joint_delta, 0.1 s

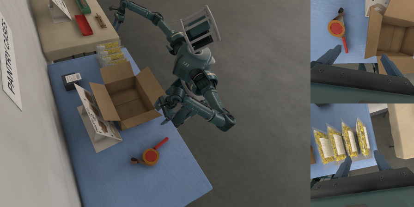R joints 99 84 -77 68 91 -90 -21, 446 -625 310, 38 5 -92, 11 -99 -1, 62. L joints 138 77 -110 112 109 -92 38, 403 338 360, 26 -17 -95, 1 -98 18, 110. Torso joints 370. Base. Camera 706 829 1240, -28 -52 -81, -94 33 11

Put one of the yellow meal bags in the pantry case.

R474497490496510534497500 L500499500499500500500500 B500500500
